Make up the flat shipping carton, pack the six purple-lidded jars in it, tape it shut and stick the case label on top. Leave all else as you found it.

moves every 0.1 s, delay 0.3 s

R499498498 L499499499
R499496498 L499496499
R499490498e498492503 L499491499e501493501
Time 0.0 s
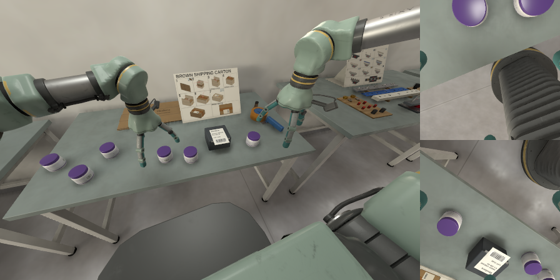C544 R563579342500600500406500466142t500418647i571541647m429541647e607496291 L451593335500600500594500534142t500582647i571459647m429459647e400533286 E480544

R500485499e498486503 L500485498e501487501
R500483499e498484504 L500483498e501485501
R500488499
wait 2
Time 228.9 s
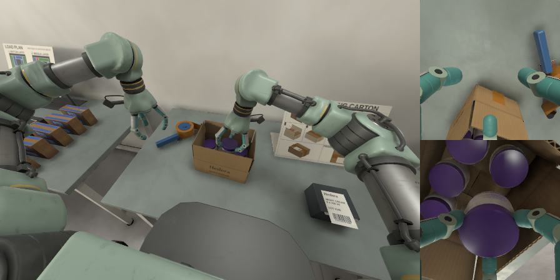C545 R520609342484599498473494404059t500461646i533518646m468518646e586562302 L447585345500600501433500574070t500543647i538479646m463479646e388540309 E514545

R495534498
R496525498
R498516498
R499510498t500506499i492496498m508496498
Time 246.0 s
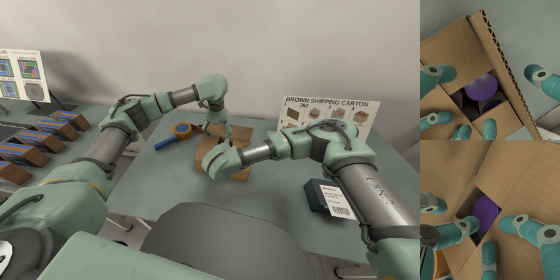C545 R519621348521564574484577439026t500478647i518509646m482510646e574562306 L510610371512598518520480596083t500550647i542475647m458475647e439564335 E514545

R501505499m495509503 L483503479487502500500t500491499i490506498m510506498
Ri502509503 L486507478486502501500t500482497i481511495m519511495
L489512478485502501500t500479496i481511494m519511494
L490517482485502502500t500478495i484509494m516509494
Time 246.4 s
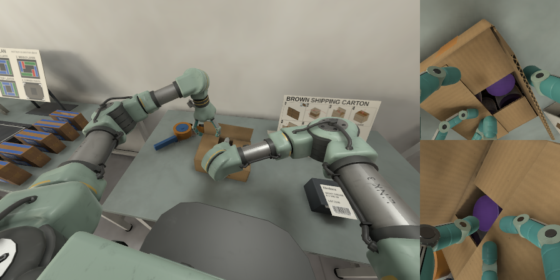C545 R519620349521564574484577439027t500478647i519510646m482510646e574561306 L501608368520598505524490596075t500548647i538478646m462478646e429566333 E514545

Ri503509502 L493520485486503502500t500487497i497502499m503502499
Ri504510502 L495521489487503501500t500499502i514492506m486492506
Rm495509503 L497521493488503501500i515491507m485491507
L499519496490502501500
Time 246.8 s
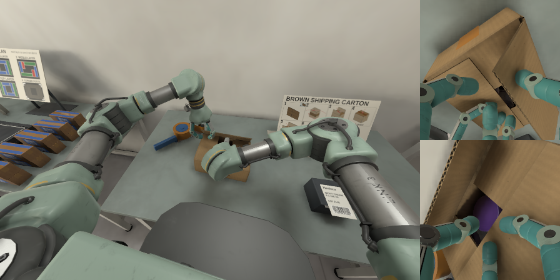C545 R519620348521564574483577439027t500478647i518510647m481510646e574561306 L496611362519598489527505596033t500535645i516491640m483491640e426567332 E514545

Rm494509503 L500516499492501502500t500503502
L500512499t500504502i501499500
Lt500505502
Rm493509503 Lt500506502
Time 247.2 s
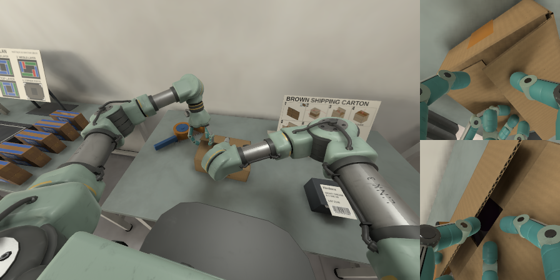C545 R519620349521563575484577439026t500479647i519511647m482511647e574561307 L495616360519596479530515594052t500533646i530483647m470483647e428569332 E514545

Lt500507502
Lt500507501
Ri503510502 L501502500t500507501
R501505498 L501501500t500507501
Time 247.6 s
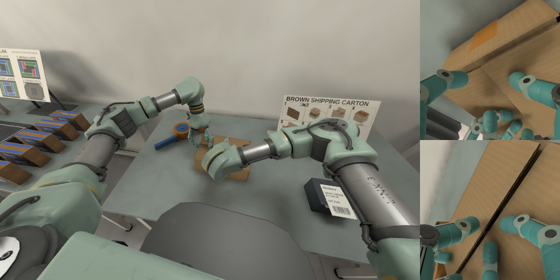C545 R519620349521563575484577439027t500478647i519511647m482511647e574561307 L495618359517595475530519593054t500533647i531482647m469482647e429569332 E514545

R501499498m492510503 L501494501
R500491496 L502485503
R499483493i504510502 L502472505t500506501
R498476489 L503462505
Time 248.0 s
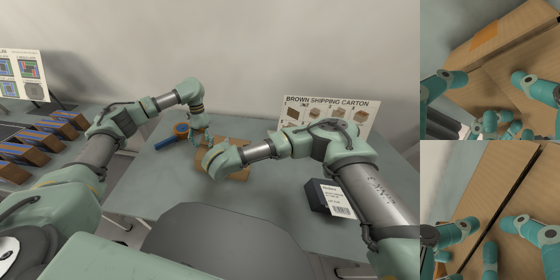C545 R519620349521563575484577439027t500478647i519511647m482511647e574561307 L495618359517595475530519593055t500535647i531482647m469482647e429569332 E514545

R497471484i502505501m496504501 L503453505t500503500
R496470480i500503500m499502500 L503451505
R495471477i499501500m501500499e495474501 L503461503t500497499
R494474480t500502500i497494499m505495499e494477501 L501475502500499500500t500499499i504498500m496498500
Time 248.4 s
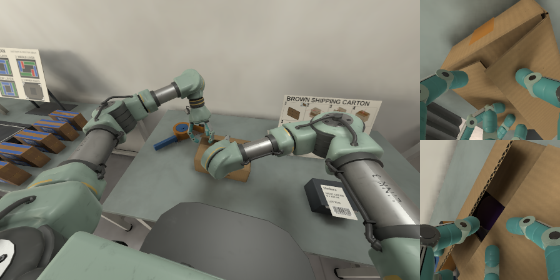C545 R519615347520564574483577438037t500478647i521518648m476517649e574558306 L496611360517595474530520593059t500541648i531482647m469482647e430565332 E514545

R492476495503497500500t500504499i495490497m507492497e499489500 L496484503499492503500
R489477513506493499500t500509497i489487494m513489494e503502499 L490484506498484505500
R485476532512487499500t500501500i499495499m503496499e513516499 L483483509497474508500m499499500
R483476545517482499500t500497501e518524498 L479483511497468510500
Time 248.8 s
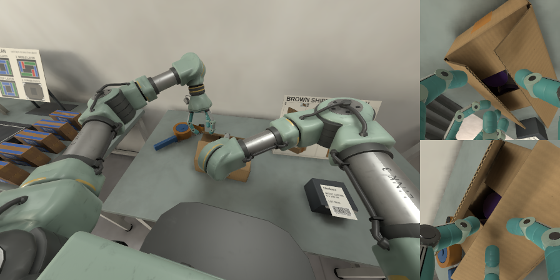C545 R517608341520564574483577438033t500479647i520517648m478515648e572549307 L496600362517595474530520593061t500540647i533481647m467481647e432556334 E514545

R482478553520479498500 L477485511496464512500
R481486554521478498500m499501501 L476491510496462512500
R482498549518482498500 L476496509496461512500
R484507541514487498500 L477498508497461512500
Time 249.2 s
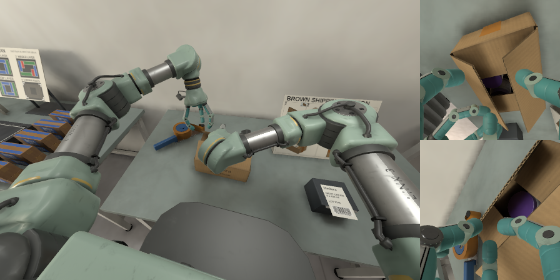C545 R512600351511555583491583446022t500481646i516509646m483509646e573550306 L491595365516596476503524597064t500540647i535480647m466480647e430551333 E514545

R489510526508492499500 L477501508497461512500
L478502507497461512500
R498502504 L480504506497461512500
R500500500501499500500 L481504505498460511500
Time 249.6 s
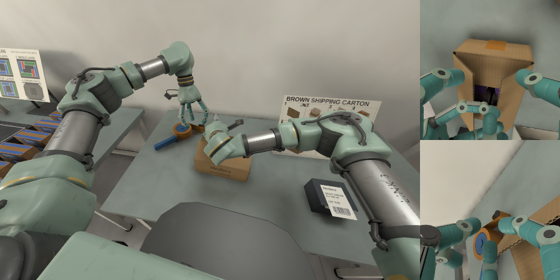C545 R506600367496539592502592461024t500480647i517510646m483510647e576558306 L483594368513597478457525586064t500540647i535480647m466480647e425544331 E514545

L481505505498460511500
L481506505499460511500
L482507505498461511500
L483507505499460510500
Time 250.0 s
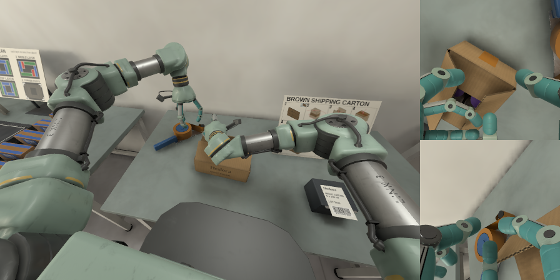C545 R505601369494537593503593463024t500480647i517510646m483510647e576558306 L477596370510597480426521564064t500540647i535480647m466480647e424542331 E514545

L483507505499460510500
L483507504500460510500
L483507504500460510500
L484507504500460509500
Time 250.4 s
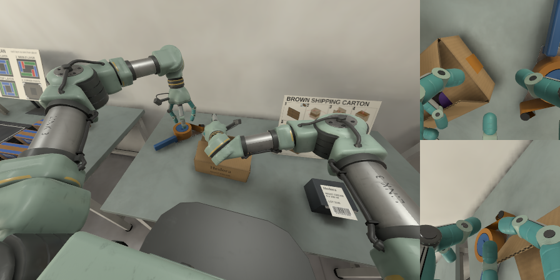C545 R505601369494537593503593463024t500480647i517510646m483510647e576558306 L472598373507598482405512528064t500540647i535480647m466480647e421540330 E514545

L484508504500460509500
L484508504501460509500e501495500
L484508504501460509500e501493499
L484509504501460509500
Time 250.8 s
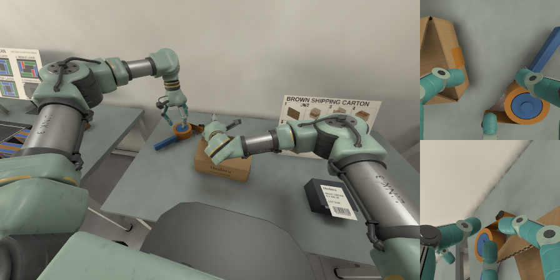C545 R505601369494537593503593463024t500480647i517510646m483510647e576558306 L466601374505599484401502486064t500540647i535480647m466480647e419538329 E514545

L484509504501460508500
L484509504502460508500
L484509503502460508500e498504500
L483510503502460508500
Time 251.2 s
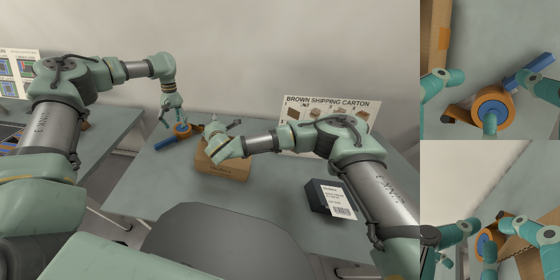C545 R505601369494537593503593463024t500480647i517510646m483510647e576558306 L461604376502599486416494446064t500540647i535480647m466480647e418536328 E514545

L483510504503459508500
L482511504503459507500e497509501
L482510504503459507500e497509501
L482511504503460507500e498509501
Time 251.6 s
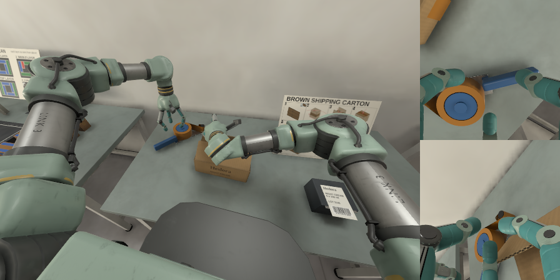C545 R506601369494537593503593463024t500480647i517510646m483510647e576558306 L456607378499599488446489416064t500540647i535480647m466480647e417535327 E514545

L482512504504460507500e497511501
L481513505504460507500e497511500
L480514505505459506500
L479515506505459506500
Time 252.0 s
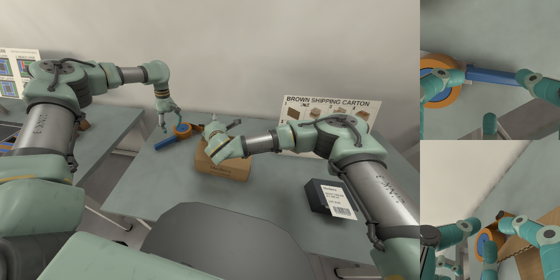C545 R506601369494537593503593463024t500480647i517510646m483510647e576558306 L450611380497599490487489401064t500540647i535480647m466480647e415537327 E514545

L478517506505460506500e497515501
L477520506505462505500e498515502
L478525505504469504500e498519502
L480527505503478503500
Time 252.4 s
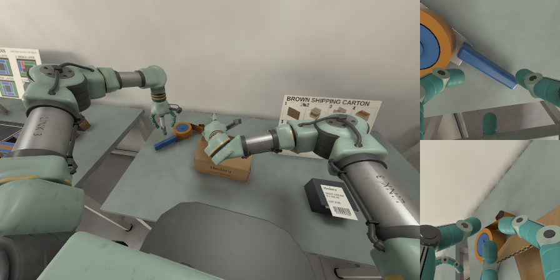C545 R506601369494537593503593463024t500480647i517510646m483510647e576558306 L444616382494600492530495405064t500540647i535480647m466480647e414539326 E514545

L486522503502487502500
hold
hold
hold
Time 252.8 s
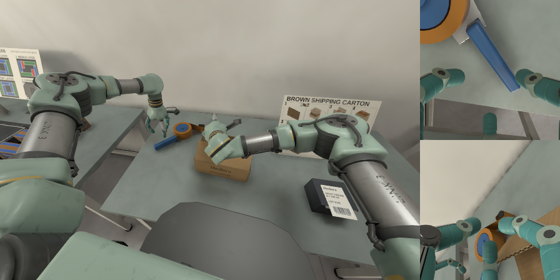C545 R506601369494537593503593463024t500480647i517510646m483510647e576558306 L437624384492599494559500419064t500540647i535480647m466480647e412543326 E514545

hold
hold
hold
L501498498
hold
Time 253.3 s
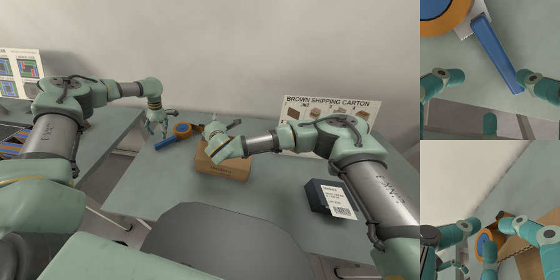C545 R506601369494537593503593463024t500480647i517510646m483510647e576558305 L436626384491599494561501421064t500540647i535480647m466480647e412545327 E514545

hold
L501497498
hold
L501498498
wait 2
L501513498
L501526498499500500500
L501537498
L501539498
L501533498
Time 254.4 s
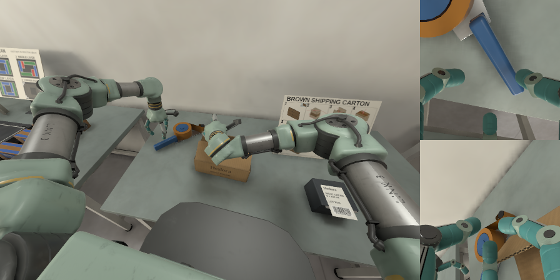C545 R506601369494537593503593463024t500480647i517510646m483510647e576558306 L436626384491599494561501421064t500540647i535480647m466480647e412545327 E514545

L501526498
L501518498
L500513499
hold
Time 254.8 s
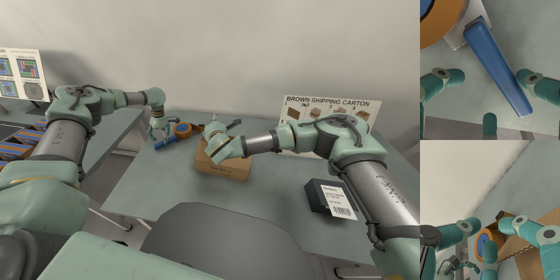C545 R506601369494537593503593463024t500480647i517510646m483510647e576558305 L436638384491599493561500421064t500541647i535480647m466480647e414553328 E514545

hold
hold
hold
Lt500499500
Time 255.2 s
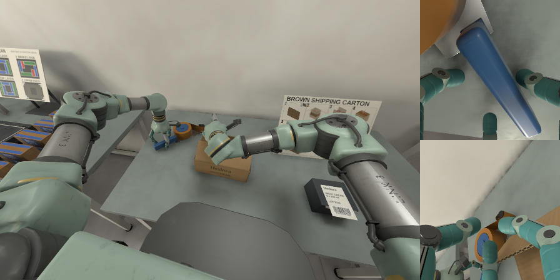C545 R506601369494537593503593463024t500480647i517510646m483510647e576558306 L436644384491599493561500421064t500541647i535480647m466480647e415556328 E514545

Lt500489502i496501502m503502502
Lt500467503i490504507m509506506
Lt500447495i484506508m514509508
L500500497500500500500t500439481i483506506m515509506
Lt500453480i484506502m514513502
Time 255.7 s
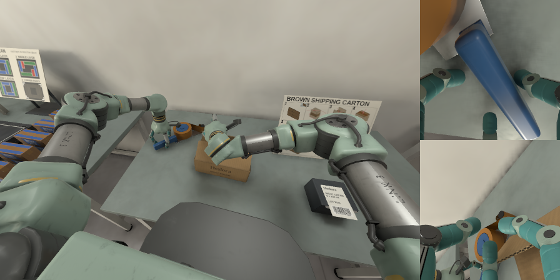C545 R506601369494537593503593463024t500480647i517510646m483510647e576558306 L436644384492599493561500421059t500534648i533480648m467481648e415556328 E514545

Lt500462481m516514499
Lt500468483i494508500m509511500
Lt500474487i463527485m536532487
Lt500478486i437547434m566551435
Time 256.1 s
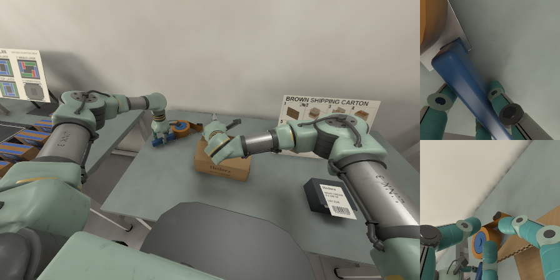C545 R505601369494537593503593463024t500480647i517510646m483510647e575558306 L437642385493600495561500421039t500504652i525473657m472469657e414556329 E514545

Lt500490486i452541380m548545380
Lt500491483i492523370m505523369
Lt500482483i493509374m502509372
Lt500485486i493489383m502489381
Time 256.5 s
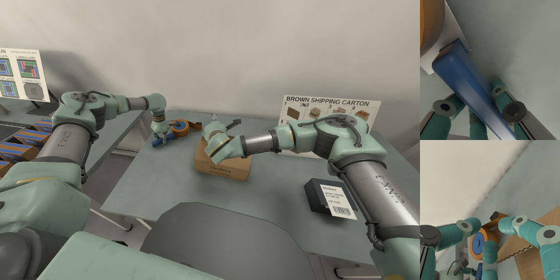C545 R505601369494537593503593463024t500480647i517510646m483510647e576558306 L436643385493600494561500421015t500514655i505485651m496484650e414556328 E514545

Lt500480485i504479386
Lt500480486i519471407m486494400
Lt500494495i540473433m476487417
Lt500500502i543474432m476486420
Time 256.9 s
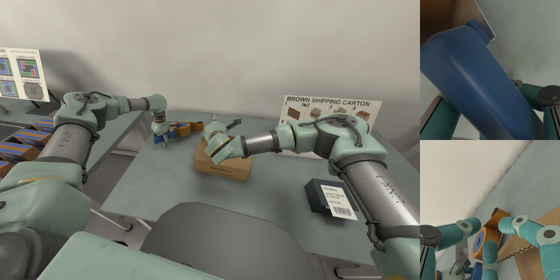C545 R506601368494537593503593463024t500480647i517510646m483510647e576558305 L436644384492599493561500421021t500509642i482519588m518509609e415556328 E514545

L501493499t500499502m475486420
L501477499t500499500i545475431
L500459499502501499500t500501500m474486421
R502498497 L496447500505506498500t500501500i546476431
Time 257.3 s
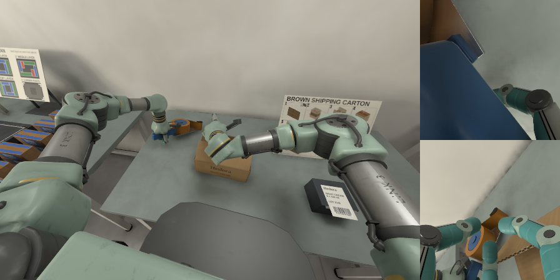C545 R506601368494537593503593463024t500480647i517510646m483510647e576558305 L436644384491599493561499421019t500500636i475517587m520512602e415556328 E514545

R502498496500499501500 L492444500510513496500t500501501i548476430m473486423
L488445501515520495500
L486445501519526494500e453476471
L487446501522530495500i549477429
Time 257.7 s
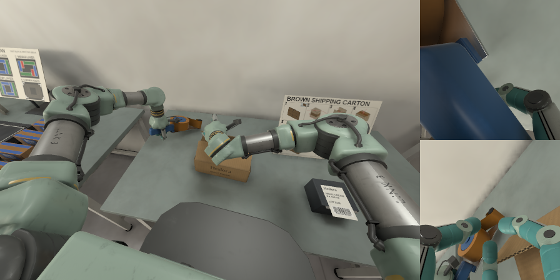C545 R506601368494537593503593463024t500480647i517510646m483510647e576558305 L436634384491599495559501419019t500500636i473517588m518511600e413552327 E514545

L488447501524532496500
L492450500525532498500m474487424
L494452499525532500500
L496454499526531502500t500500501i549476429
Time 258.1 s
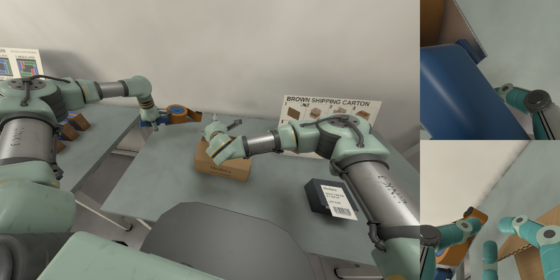C545 R506601368493537592503593463024t500480647i517510646m483510647e577558305 L432618386497599514536514408019t500500636i473516588m518510600e400544319 E514545

L498456498526531504500
L500458498527529506500
L502459497528528507500
L504460496528527509500
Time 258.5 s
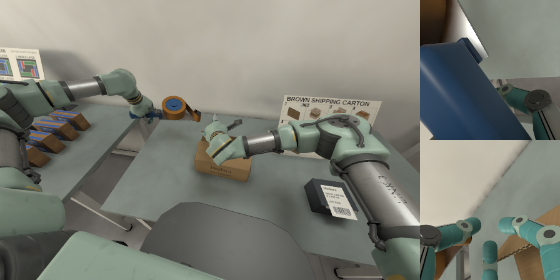C545 R506601368493537592503593463024t500480647i517510646m483510647e577558305 L430603387506591542500542409019t500500637i472516588m518510599e384542306 E514545

L505460496528526510500t500500499i549475429m474486425
L507461495529525512500
L509461495529524513500t500499499i548475429
L511462495529522515500t500501500
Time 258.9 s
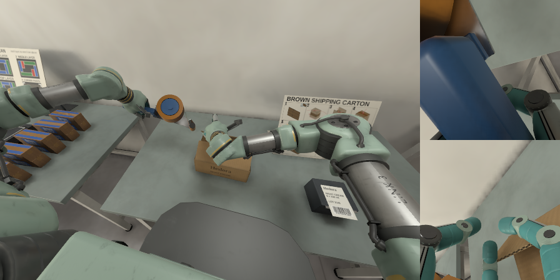C545 R506601368493537592503593463024t500480647i517510646m483510647e577558305 L430593387513578561474562426019t500500637i472517587m518510599e377544299 E514545

L512462495530520516500t500500499
L514463494530518517500t500499500i548474430
L516463494531516518500t500500501
L518463493531515519500t500500501i548473430m475485426
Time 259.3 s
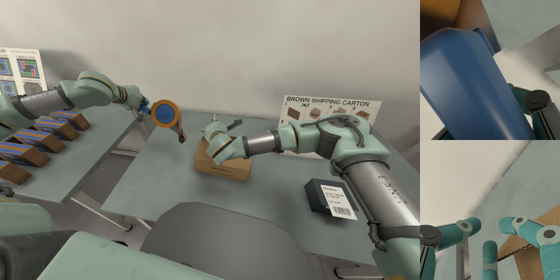C545 R506601368493537592503593463024t500480647i517510646m483510647e577558305 L433580387520556580445575462020t500501636i472517587m517511598e371548290 E514545

L520462493531513520500t500499499
L523461493531511521500
L526460493531509521500
L528458492532506521500
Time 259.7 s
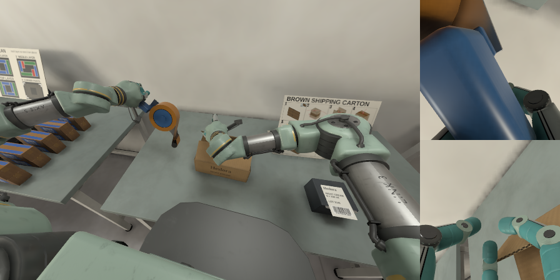C545 R506601368493537592503593463024t500480647i517510646m483510647e577558305 L437570386525535590429570493021t500501637i471518587m517511598e370550287 E514545

L530456492531504520500i548472430e508497515
L530457492528503518500t500499499e511493518
L528459492523501515500e513493520
L520469494516500510500t500498499e508495514
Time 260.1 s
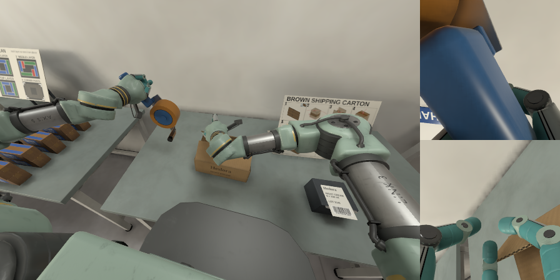C545 R506601368493537592503593463024t500480647i517510646m483510647e577558305 L445558385529509595415549521020t500500636i471518587m517511598e370551288 E514545

hold
Lt500499500
hold
Lt500500501i548471430
